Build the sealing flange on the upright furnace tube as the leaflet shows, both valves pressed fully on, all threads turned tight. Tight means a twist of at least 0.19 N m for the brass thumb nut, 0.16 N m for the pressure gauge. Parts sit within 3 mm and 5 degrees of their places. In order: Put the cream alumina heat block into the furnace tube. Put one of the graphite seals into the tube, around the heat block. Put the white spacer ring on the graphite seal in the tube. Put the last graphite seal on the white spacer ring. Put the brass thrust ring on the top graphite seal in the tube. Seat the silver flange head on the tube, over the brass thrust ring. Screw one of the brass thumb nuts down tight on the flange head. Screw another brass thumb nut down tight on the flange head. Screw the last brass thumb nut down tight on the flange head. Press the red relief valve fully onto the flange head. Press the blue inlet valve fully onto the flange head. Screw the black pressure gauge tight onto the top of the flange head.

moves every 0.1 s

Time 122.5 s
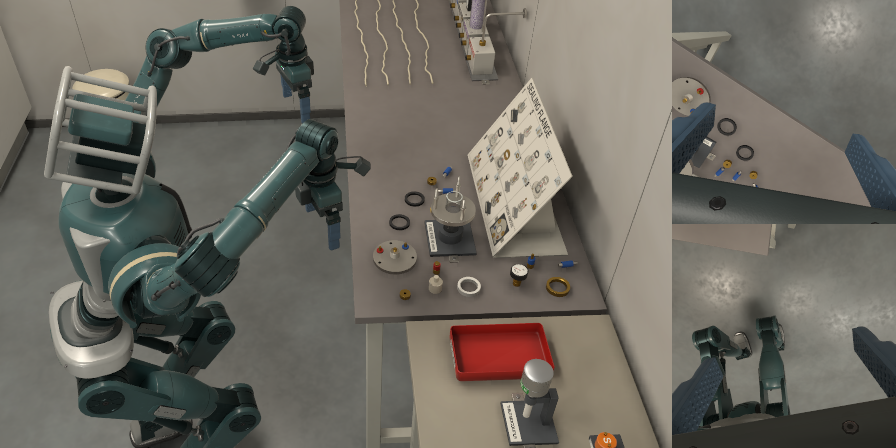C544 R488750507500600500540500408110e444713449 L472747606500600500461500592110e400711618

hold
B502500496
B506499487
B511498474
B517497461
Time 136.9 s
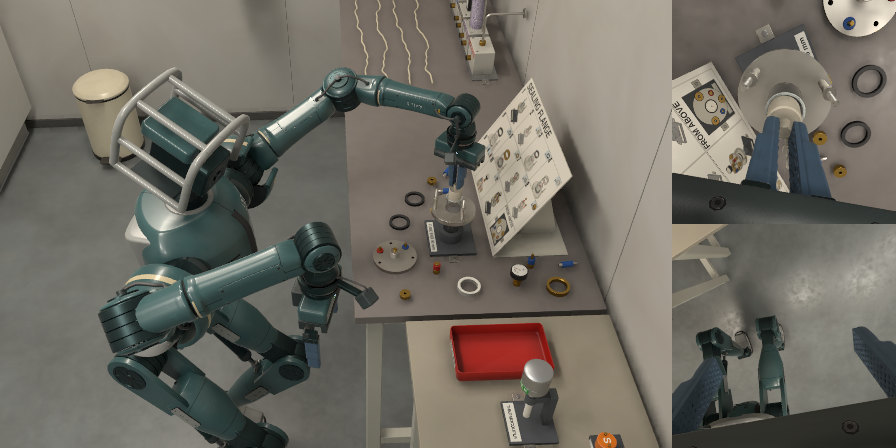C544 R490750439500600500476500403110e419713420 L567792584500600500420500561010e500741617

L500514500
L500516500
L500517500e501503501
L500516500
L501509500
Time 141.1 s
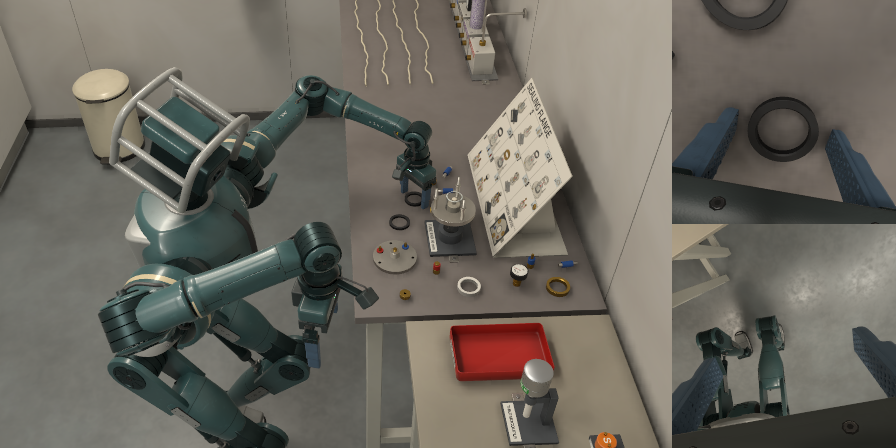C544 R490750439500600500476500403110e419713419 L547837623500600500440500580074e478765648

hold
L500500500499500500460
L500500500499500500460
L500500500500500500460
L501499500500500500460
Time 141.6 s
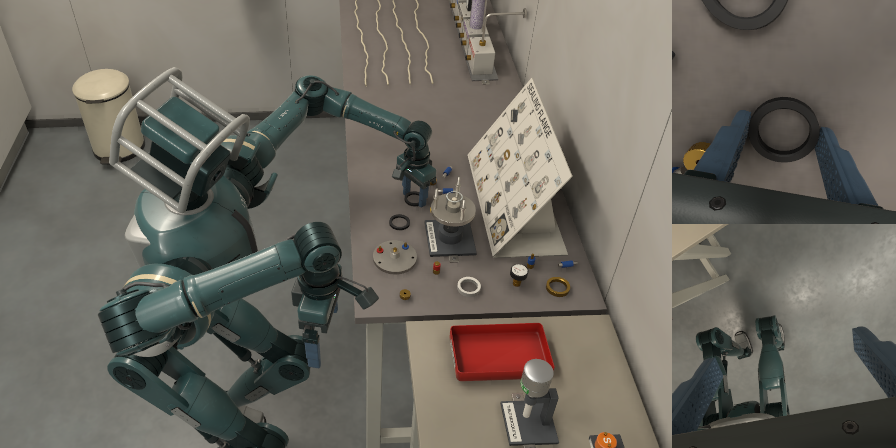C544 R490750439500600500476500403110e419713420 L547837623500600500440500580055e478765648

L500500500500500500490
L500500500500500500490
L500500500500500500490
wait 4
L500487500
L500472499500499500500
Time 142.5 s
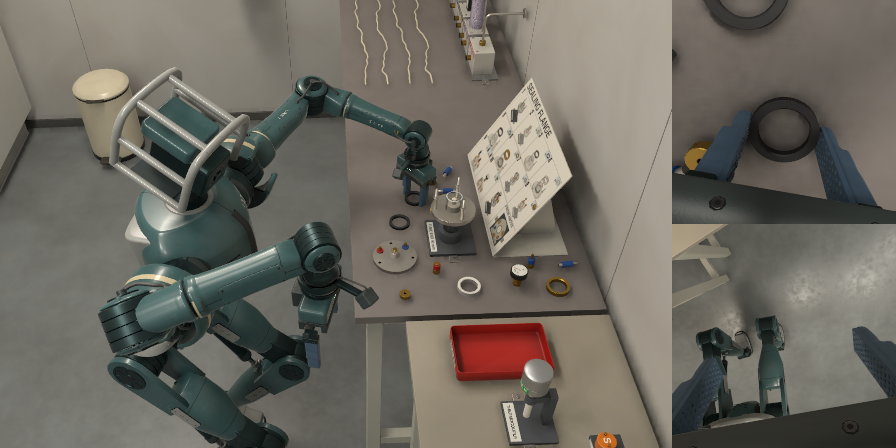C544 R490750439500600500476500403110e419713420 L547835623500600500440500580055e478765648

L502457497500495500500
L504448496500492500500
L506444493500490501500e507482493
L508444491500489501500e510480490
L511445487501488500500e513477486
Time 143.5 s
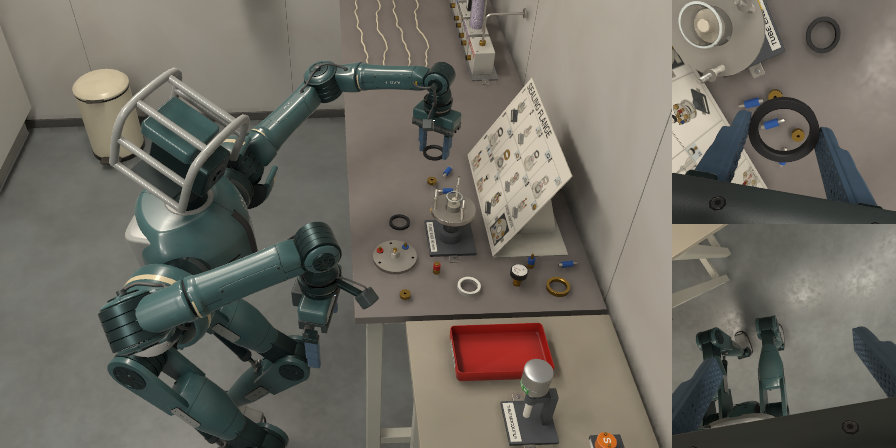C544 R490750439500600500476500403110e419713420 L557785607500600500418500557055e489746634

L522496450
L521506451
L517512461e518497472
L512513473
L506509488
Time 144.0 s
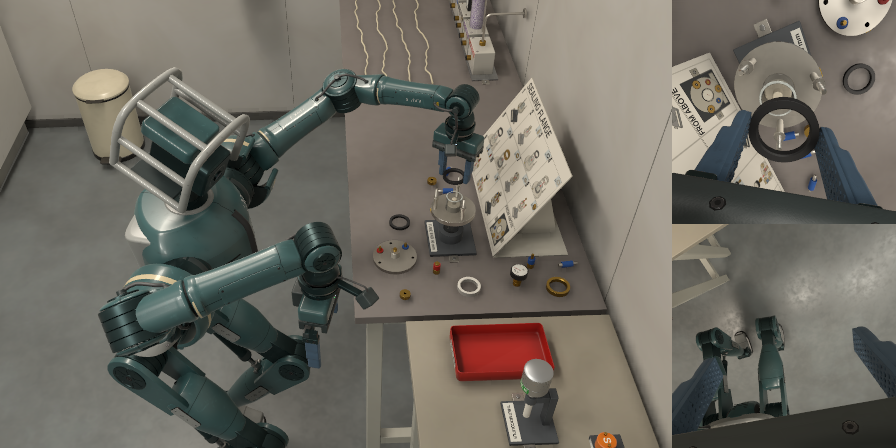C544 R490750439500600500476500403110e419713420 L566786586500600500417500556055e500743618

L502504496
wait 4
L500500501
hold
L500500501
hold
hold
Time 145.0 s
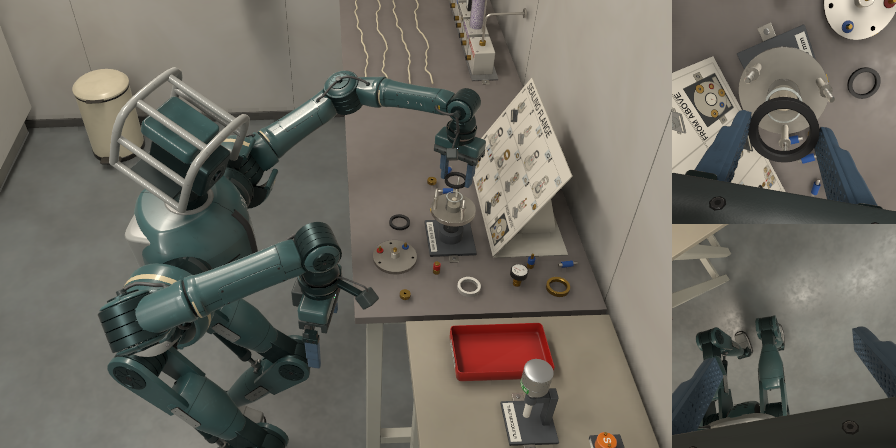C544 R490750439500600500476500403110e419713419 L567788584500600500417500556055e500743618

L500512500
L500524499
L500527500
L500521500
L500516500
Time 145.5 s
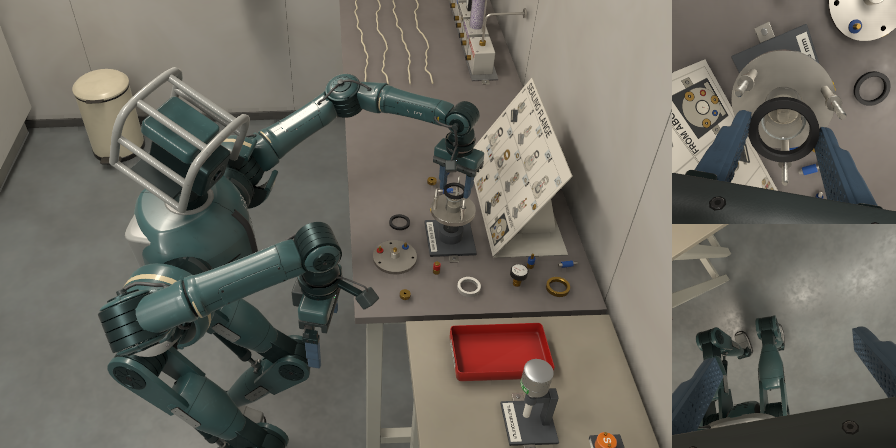C544 R490750439500600500476500403110e419713419 L567797584500600500417500556055e501747620

L500512499
L500511499
L500513500
L500517500
L500520501
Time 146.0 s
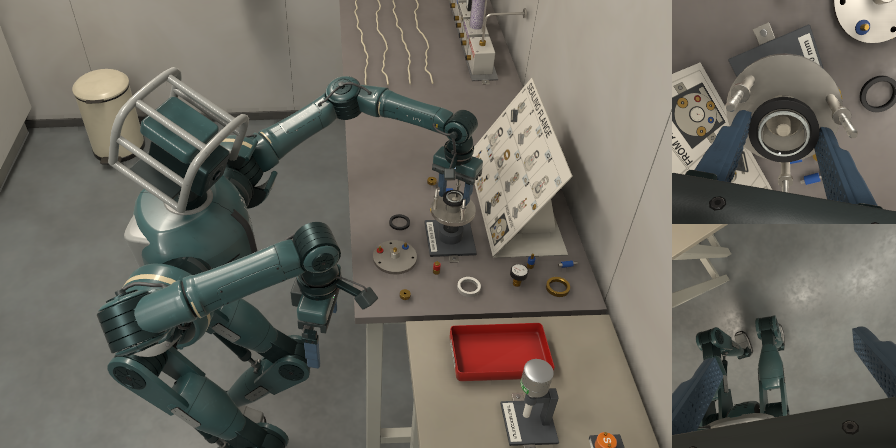C544 R490750439500600500476500403110e419713419 L567802584501600500417501556055e501749621

L500521501
L500522501
L500522501
L500520501
L500514501
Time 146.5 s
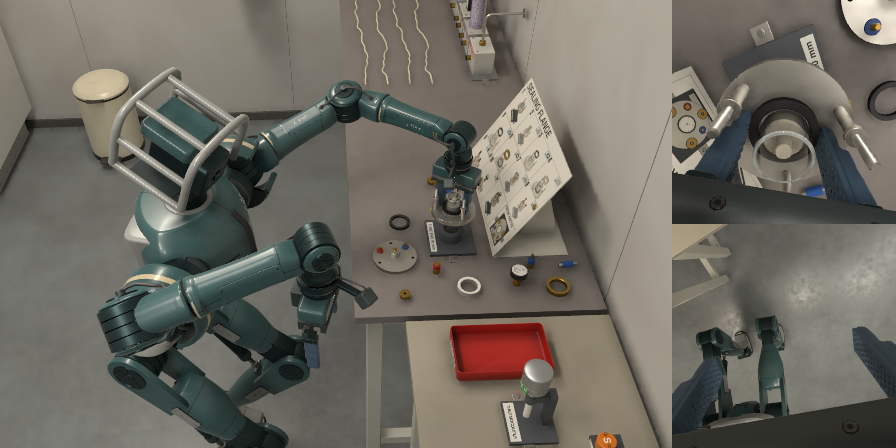C544 R490750439500600500476500403110e419713419 L567809584501600500417501556055e502752621

hold
L500514501
hold
L500513501
L500507501
L500501501500500501511
L500500501
hold
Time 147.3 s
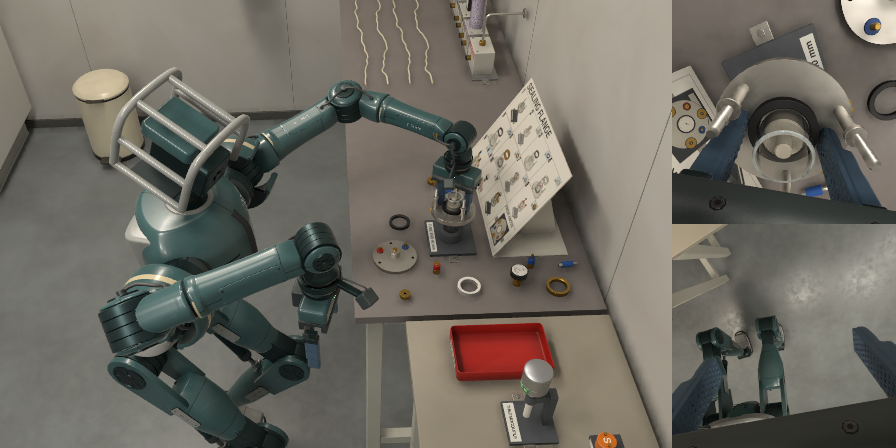C544 R490750439500600500476500403110e419713419 L567810584500600500417501556059e501752621

hold
hold
hold
L500487500e499491497
L500473500
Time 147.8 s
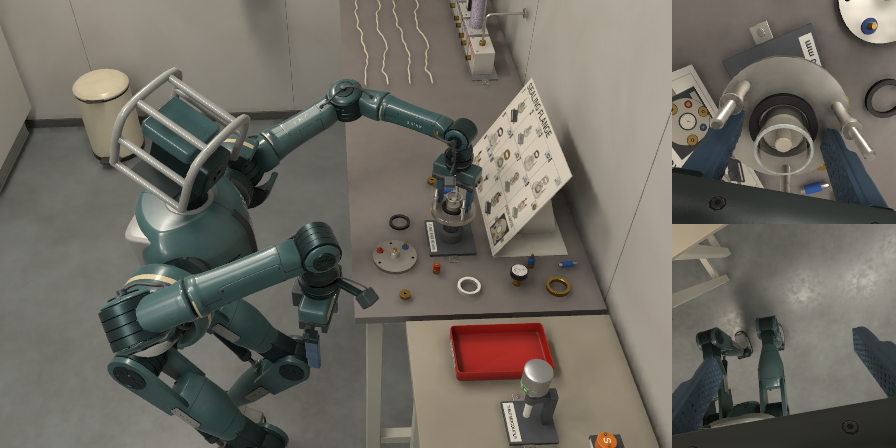C544 R490750439500600500476500403110e419713420 L567806584500600500417500556066e501751621

L500460500
L499458499
L499466494
L499477486500500500509
L499486470
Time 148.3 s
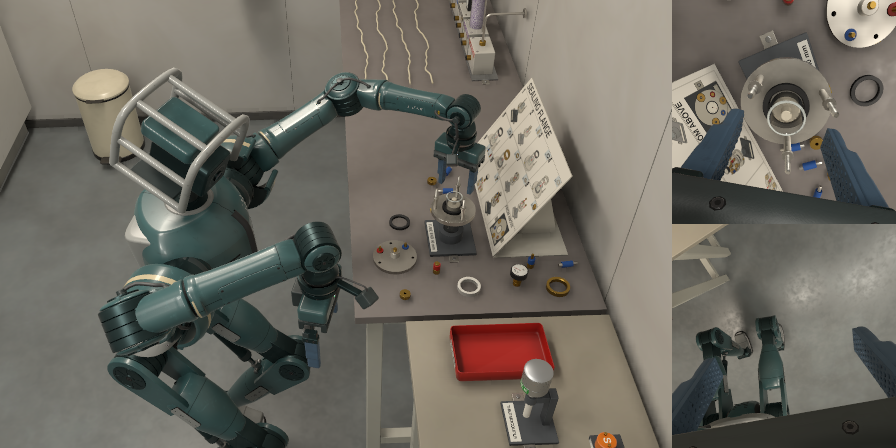C544 R490750439500600500476500403110e419714420 L567789580500600500417500556071e501744617

L498492455
L499501447
L501512449501499500500
L505527455e512506469
L508538464500499500500
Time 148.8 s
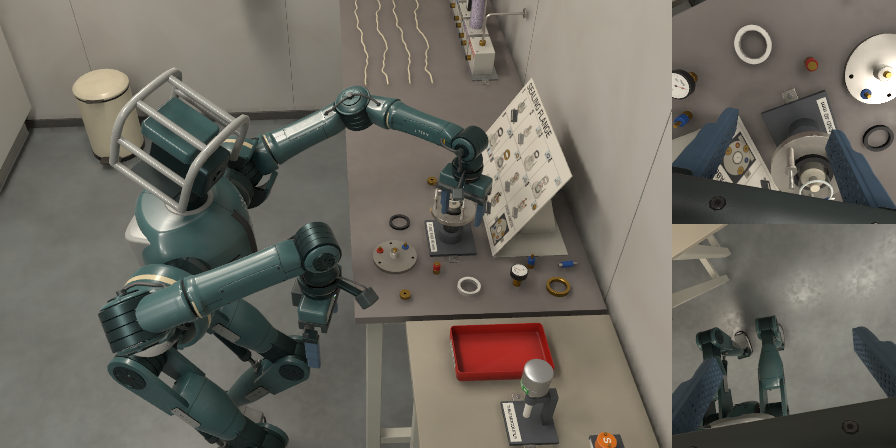C544 R490750439500600500476500403110e419713420 L567793557500600501417500556075e507744601

L510545471
L511548474
L512549475
L511547478
L508540485
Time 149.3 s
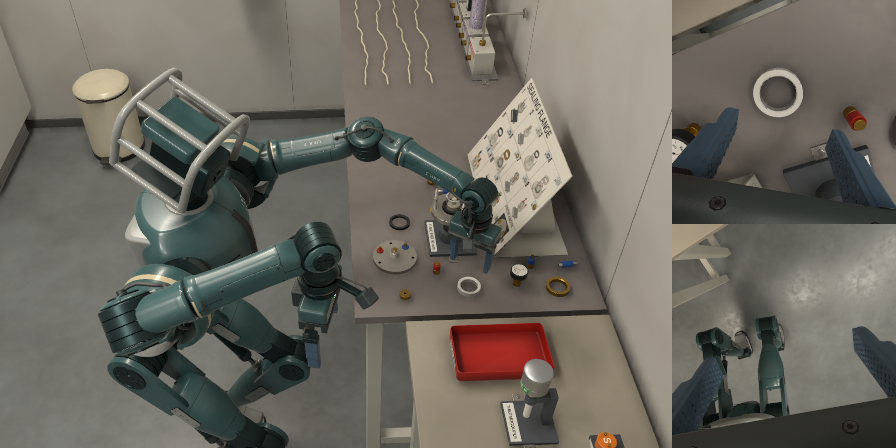C544 R490750439500600500476500403110e419713420 L573820542499600501416499555075e513756588

L505530492
L502517497
hold
hold
hold
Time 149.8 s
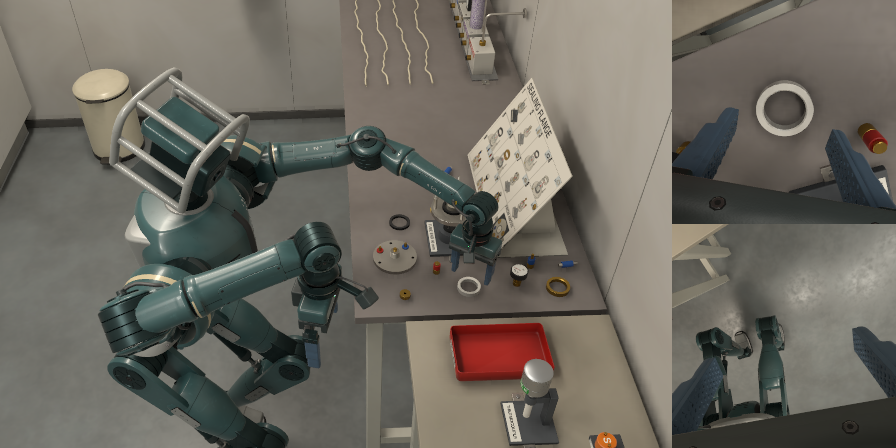C544 R490750439500600500476500403110e419713420 L574826541500600500416500555075e514761585

L500510500
L500521499
L499527499
L499523499
L499514500
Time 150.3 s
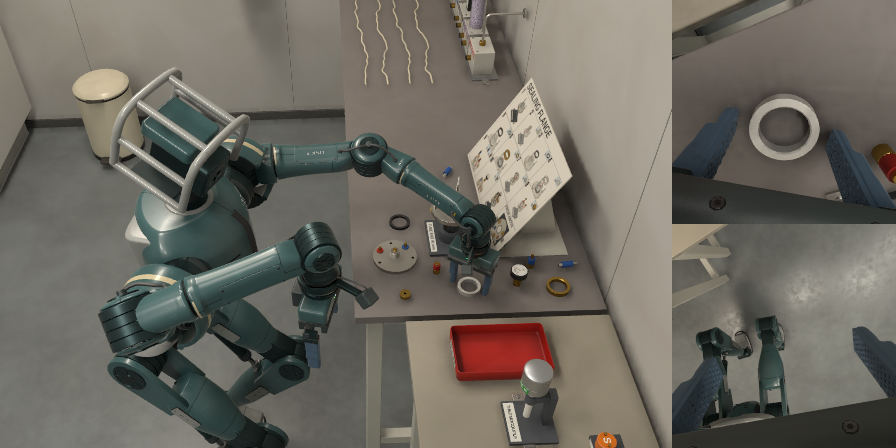C544 R490750439500600500476500403110e419713420 L573836540500600500416500555075e514766584

hold
hold
L500500500500500500460
L500500500500500500460
L500500500500500500460
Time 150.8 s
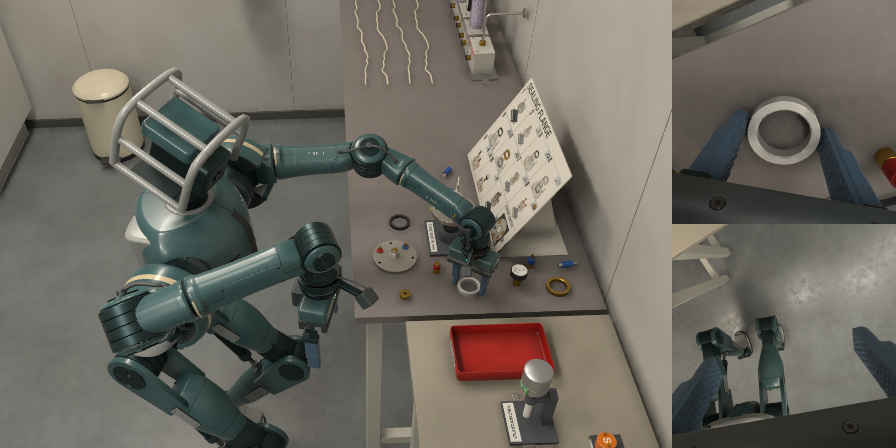C544 R490750439500600500476500403110e419713420 L573837540500600500416500555056e514766584

L500500500500500500460
L500500500500500500490
L500500500500500500490
L500500500500500500490
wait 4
L500487501
L499472503
L498457506e496473509
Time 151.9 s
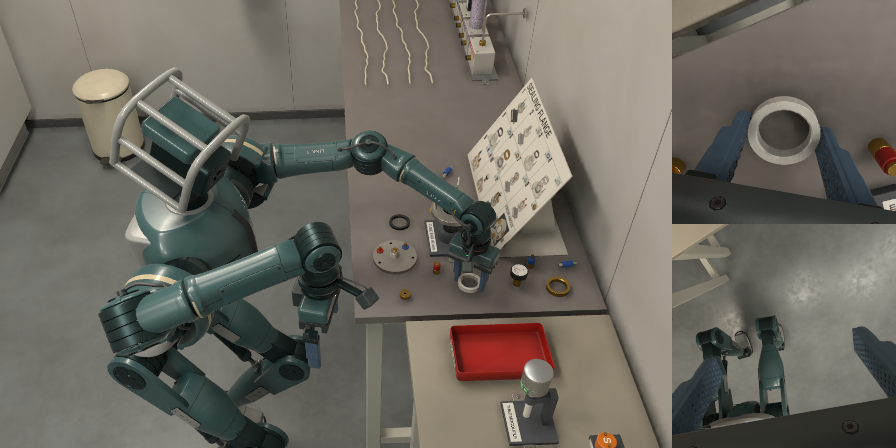C544 R490750439500600500476500403110e419713420 L573831541500600500416500555055e514763586

L497449510e495471511
L497445512e494473512
L496446514e493475512
L496447516e492475511
L497448519e492477509
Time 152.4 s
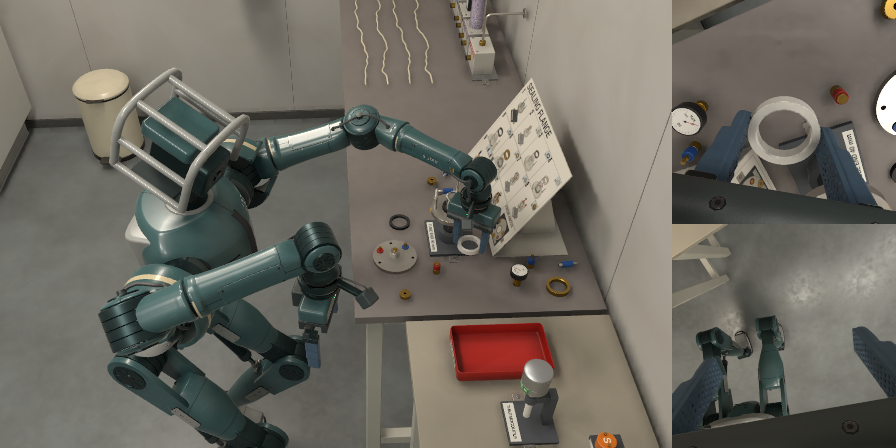C544 R490750439500600500476500403110e419713420 L572804547500600500417500555055e511749592

L497449523
L496454529500501500500
L495466539
L494481548
L494495554500500501500
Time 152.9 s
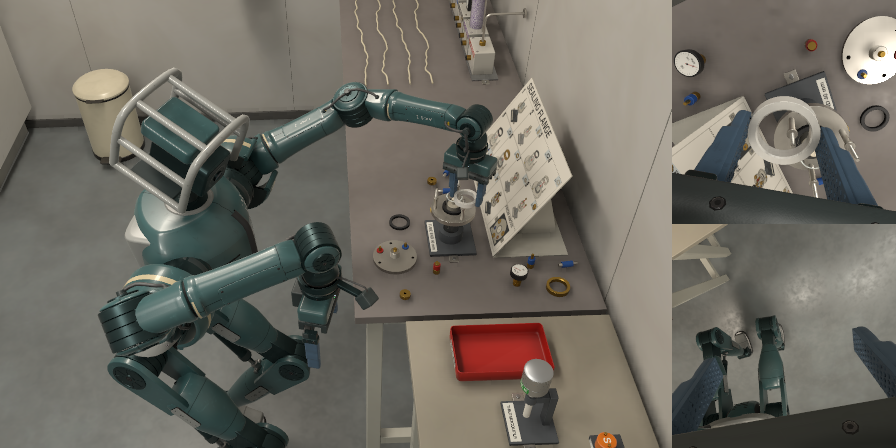C544 R490750439500600500476500403110e419714420 L570783565501600500417500556055e505741603

L494505552
L495511542
L497512528
L498509513
L500504504
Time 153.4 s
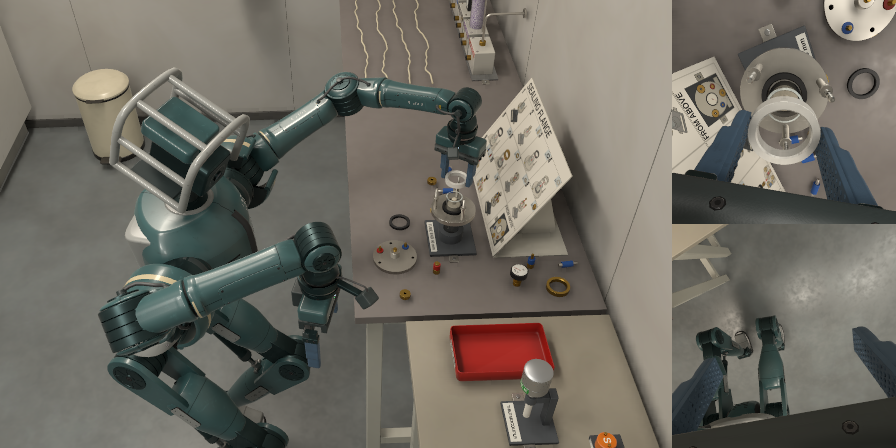C544 R490750439500600500476500403110e419714420 L567787584500600500417500556055e501744617

hold
hold
hold
hold
L500512500e498501503
L500524500
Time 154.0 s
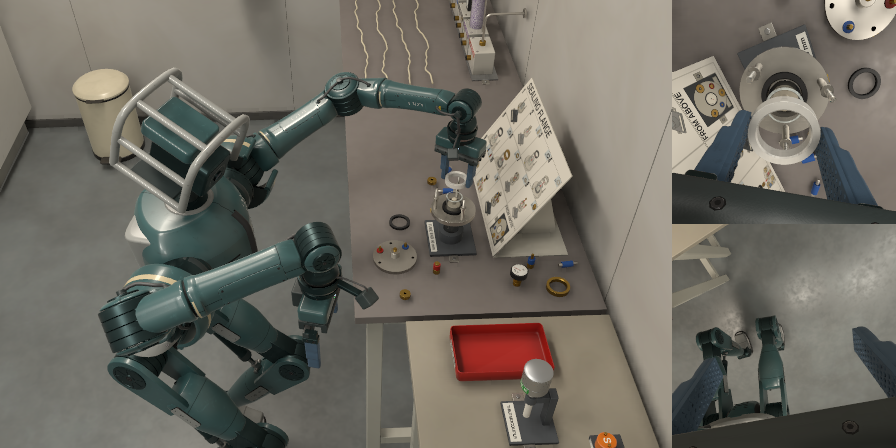C544 R490750439500600500476500403110e419713420 L568789584500600500417500556055e501744617

L499527500
L500522499
L500516499
L500512500
L500512501
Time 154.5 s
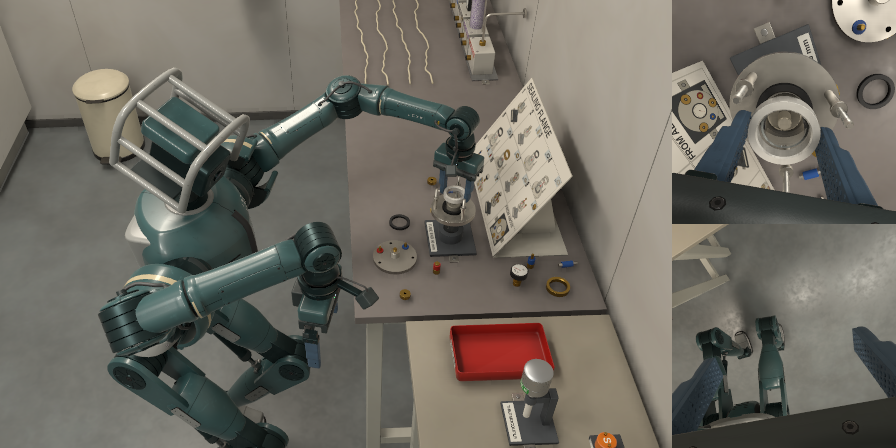C544 R490750439500600500476500403110e419713420 L567800584500600500417500556055e501748620

L500515500
L500517500
L500516500
L500510500
hold
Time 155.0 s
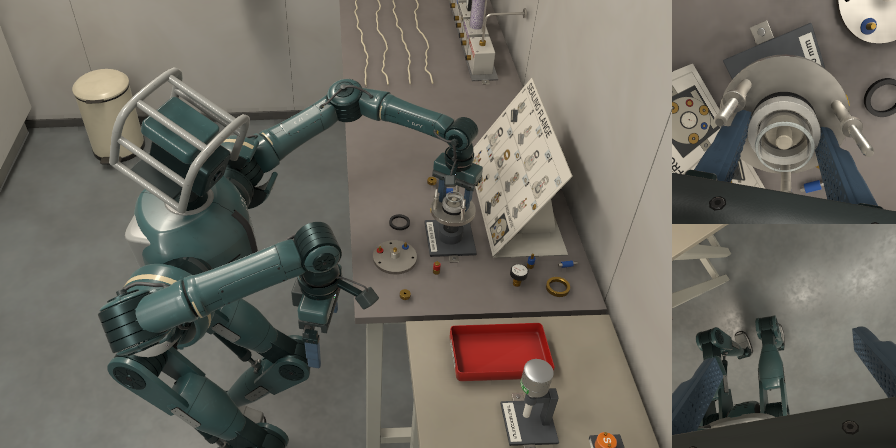C544 R490750439500600500476500403110e419713420 L567807584500600500417500556055e502751620

hold
L500501500500500500510
hold
hold
hold
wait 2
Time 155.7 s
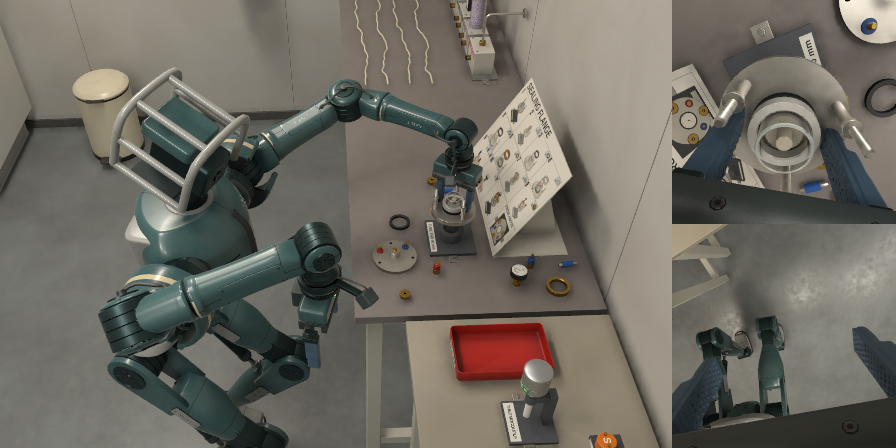C544 R490750439500600500476500403110e419713420 L567808584500600500417500556065e502751621

L500487500
L500474500
L500464499
L498462500500501500500
L492468503500504500500
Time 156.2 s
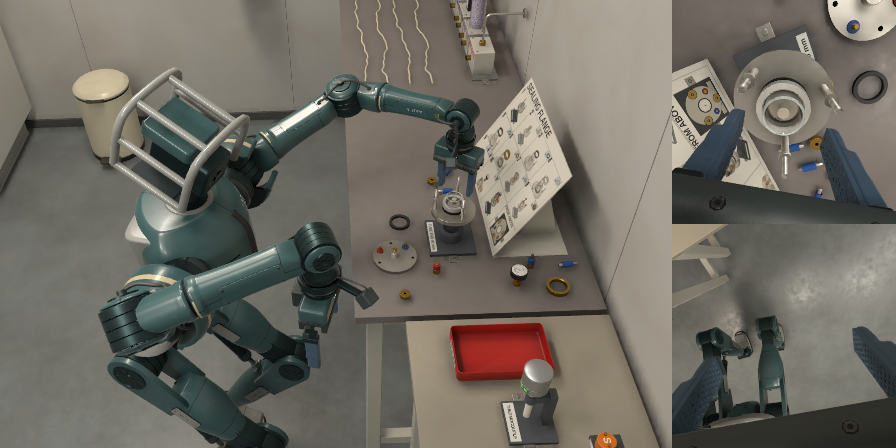C544 R490750439500600500476500403110e419713420 L567794584500600500417500556065e501746619

L484479506500510500509e488489512
L470488511500519500500
L458493515500526500500
L453502519500531500500
L454511520500534500500
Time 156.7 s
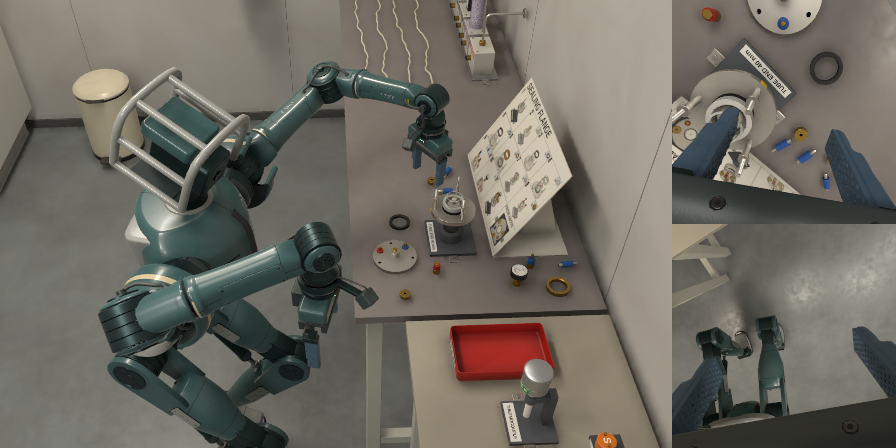C544 R490750439500600500476500403110e419713419 L548789591501600500448501586074e490746634

L461524520500532501500
L469536519501527501500
L480546515501517501500
L488551511500507500500
L494553507e492515508
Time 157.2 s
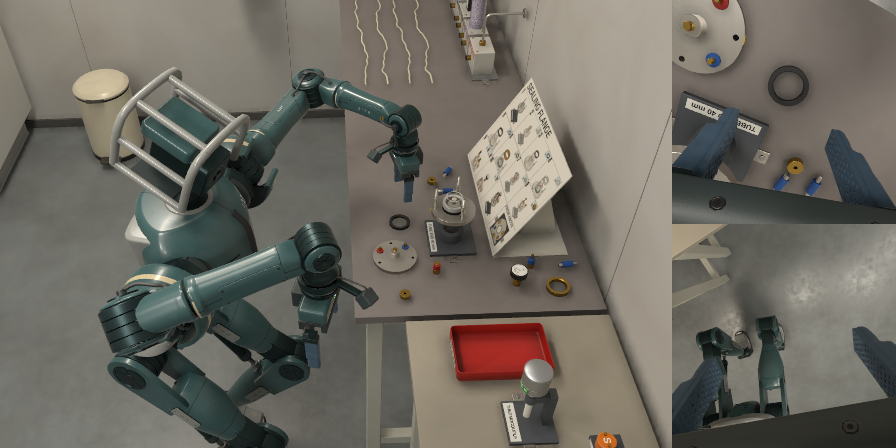C544 R490750439500600500476500403110e419713419 L536810599500600500479500598074e478758647

L497551504e496510504
L499540501500500500500
L499529500
L500515500
hold
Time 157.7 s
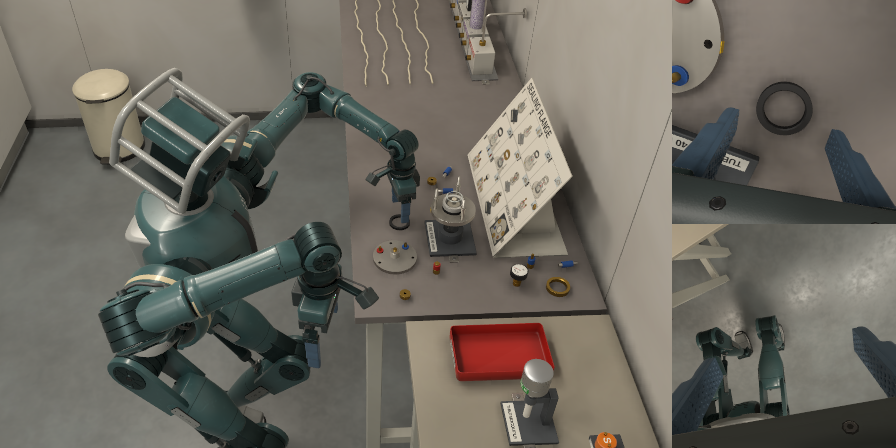C544 R490750439500600500476500403110e419714420 L535826600500600500479500598074e478762648

L500500500
hold
L500502500
L500511500
L500520500
L500525500
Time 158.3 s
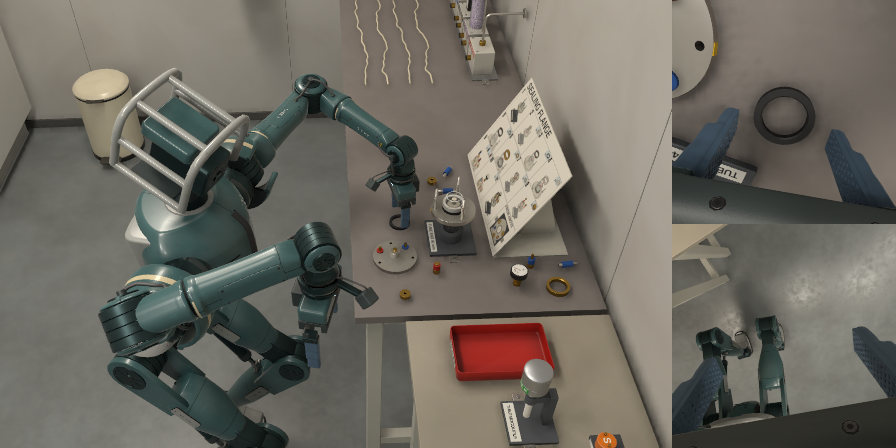C544 R490750439500600500476500403110e419714420 L535832600500600500479500598074e478763648

L500522500
L500513500
hold
hold
L500500500500500501460
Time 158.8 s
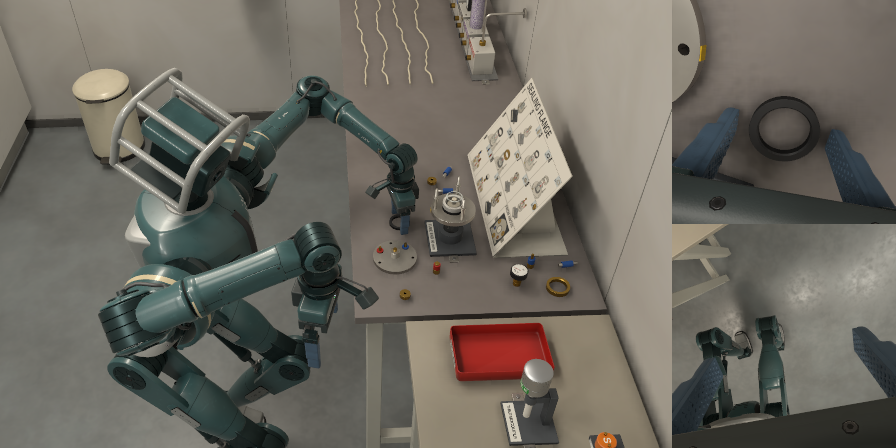C544 R490750439500600500476500403110e419714420 L535837600500600500479500598074e479764647

L500500500500500501460
L500500500500500500460
L499500500500500500460
L500500500500500500490
L500500500500500500490
L500500500500500500490
hold
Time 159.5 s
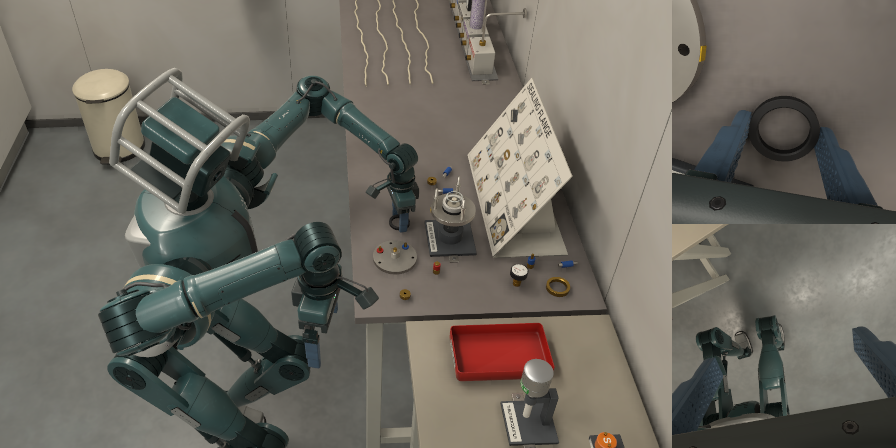C544 R490750439500600500476500403110e419714420 L535837600499600500479500598055e479764647

hold
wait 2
L500487500
L500473500
L500458500
L500450500e496488501
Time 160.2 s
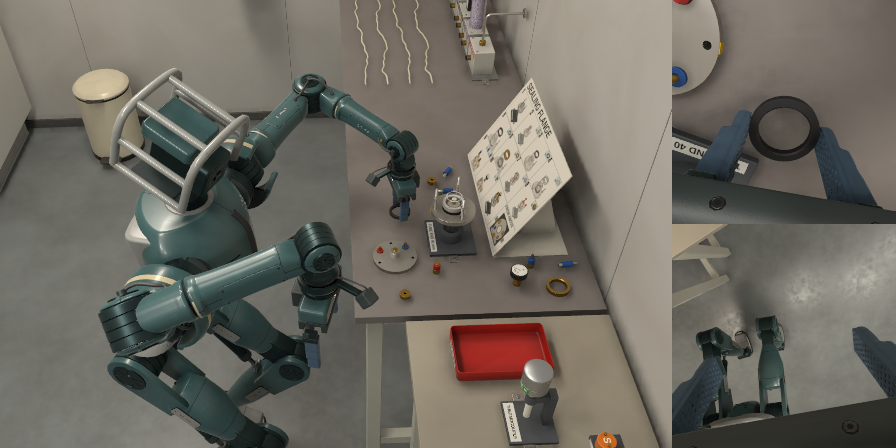C544 R490750439500600500476500403110e419714420 L535824600500600500479500598055e478763648

L501444499e498484499
L502444498
L503445497500498500500
L506448496500495500500
L514452491500487500500
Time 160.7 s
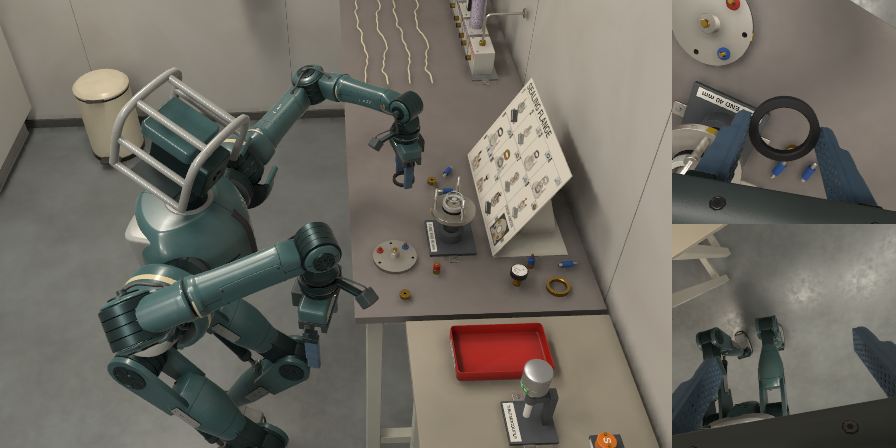C544 R490750439500600500476500403110e419713420 L537798599500600500476500597055e479755646

L523459486500478500500
L535471481500472500500e527473468
L543483479500469500500e530476462
L549493478500468500500e532483457
L548502480500471500500e530492457
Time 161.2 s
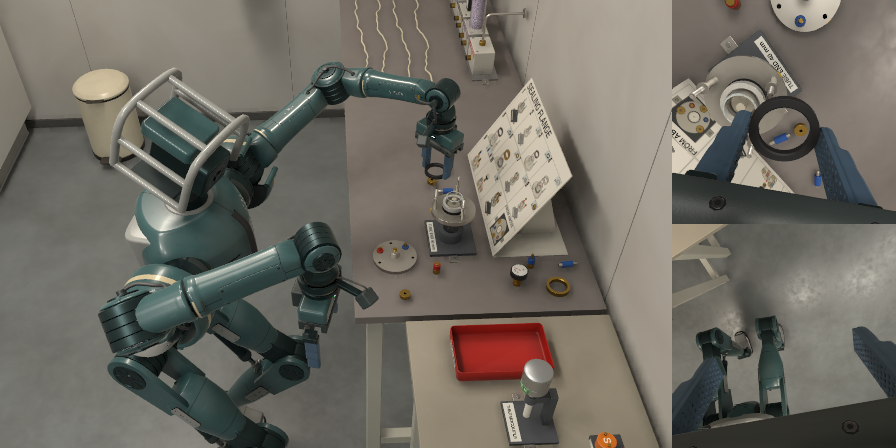C544 R490750439500600500476500403110e419713420 L555784589499600500432500574055e493743628

L539509485500479499500
L527512490500486499500
L514510496500493499500
hold
L500501500
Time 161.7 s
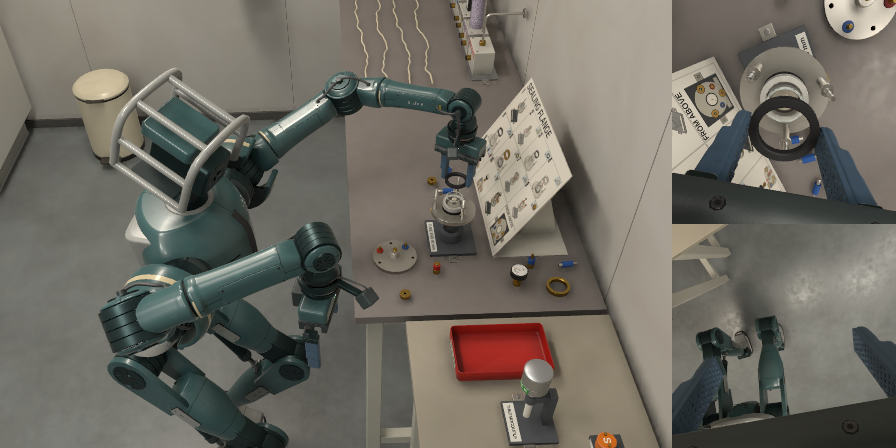C544 R490750439500600500476500403110e419714420 L567788584500600500417500556055e501743617

hold
hold
hold
L500511500
L500522500
L500527500501500500500
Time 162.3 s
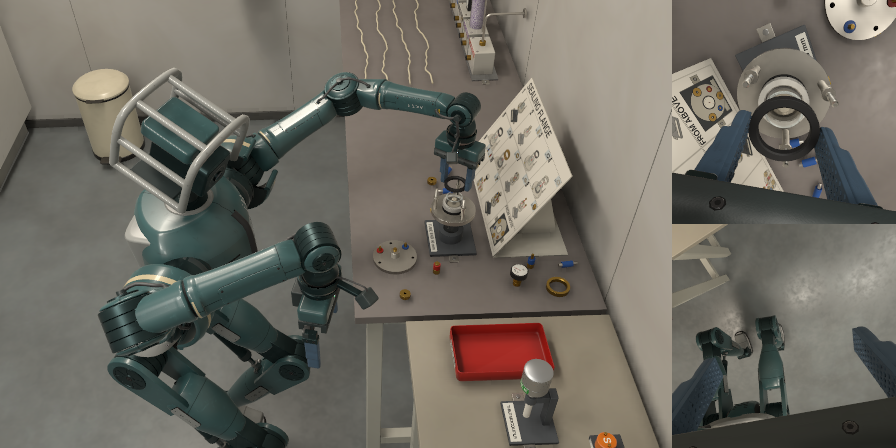C544 R490750439500600500476500403110e419714420 L567792584500600500418500557055e501745618

L500523500
L500516500
L500510500
L500509500
L500511500
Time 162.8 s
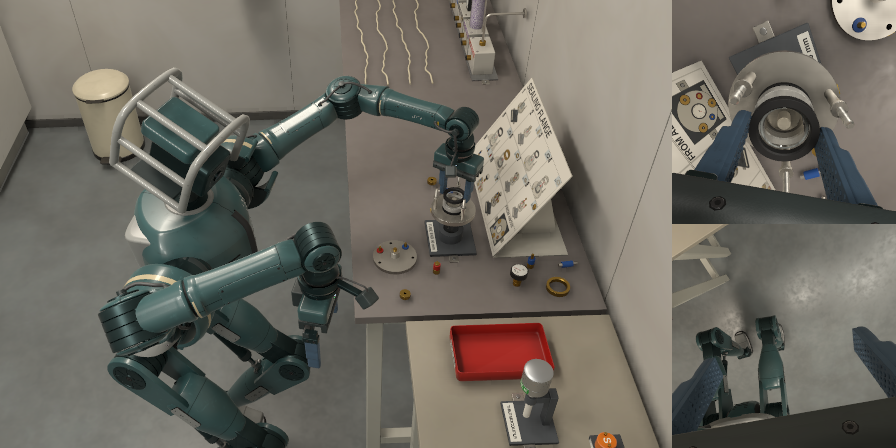C544 R490750439500600500476500403110e419714420 L567800584500600500418500557055e501748620

L500513500
L500517500
L500520501
L500520501
L500516501
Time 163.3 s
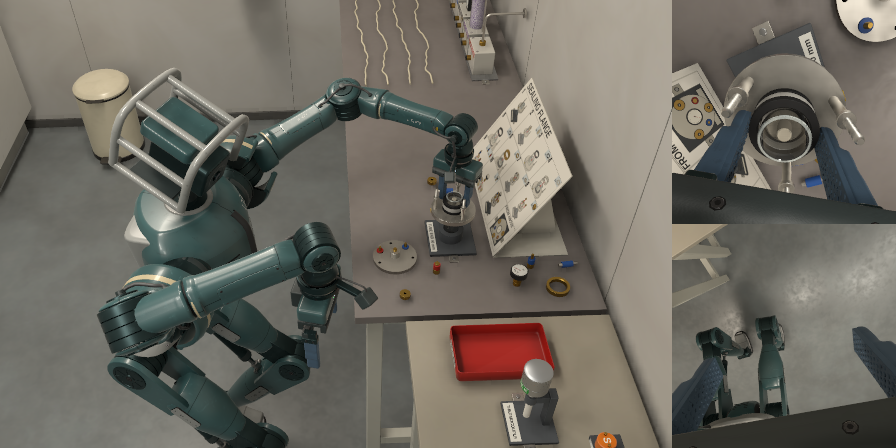C544 R490750439500600500476500403110e419713420 L567804584501600500418501557055e501750620

L500515501
hold
hold
L500508501
L500502501500500501510
L500501501
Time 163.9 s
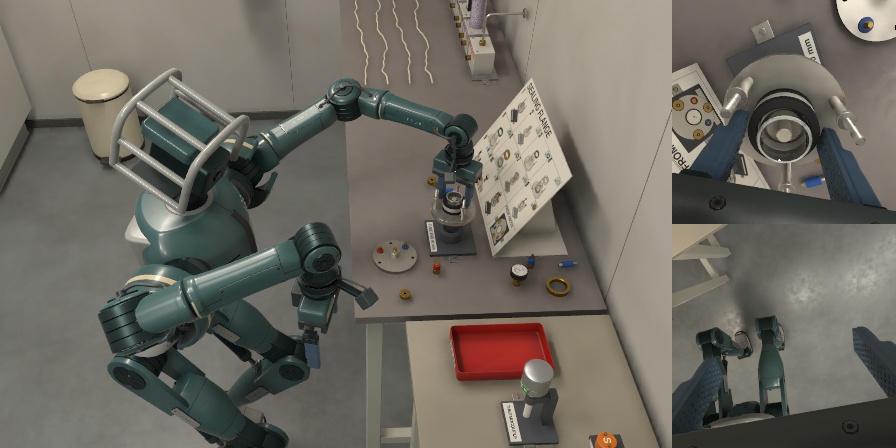C544 R490751439500600500476500403110e419714420 L567805584500600500418500557063e501750621

hold
hold
L500499500
L500499500
hold
hold
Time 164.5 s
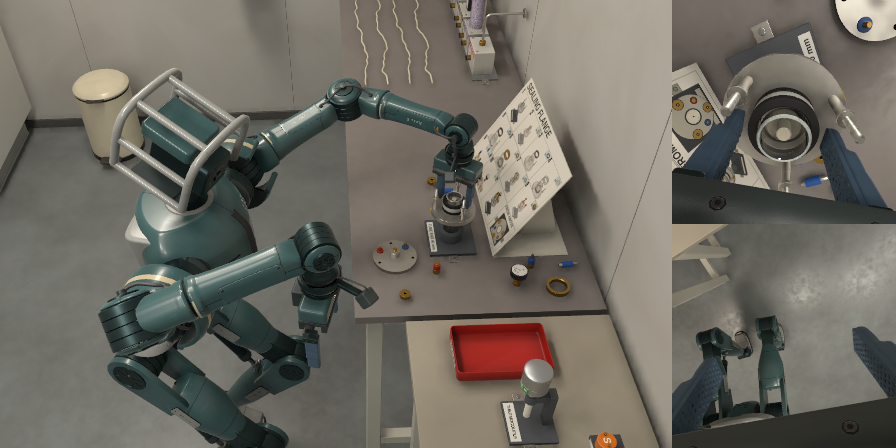C544 R490750439500600500476500403110e419714420 L567804584500600500418500557065e501750620

hold
L500488500
L500475500e499487495
L500468500
L499470502500500500509
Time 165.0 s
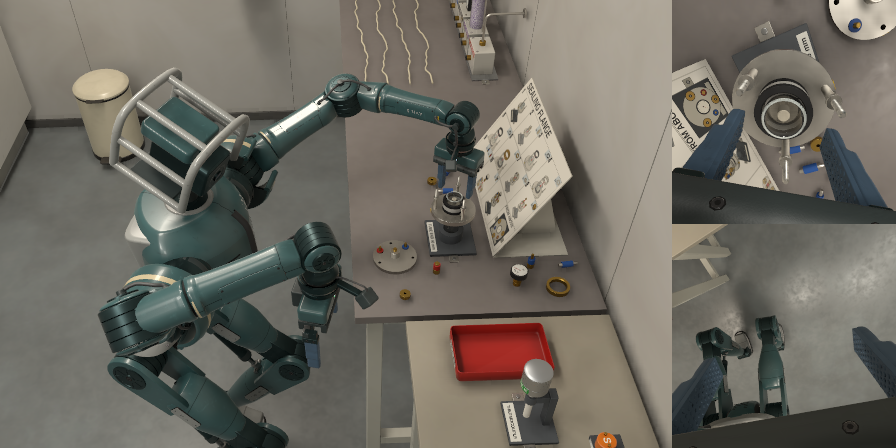C544 R490750439500600500476500403110e419713420 L567794584500600500418500557065e501746619

L499476513
L498484527
L497491541
L496494550
L495496555500499500500
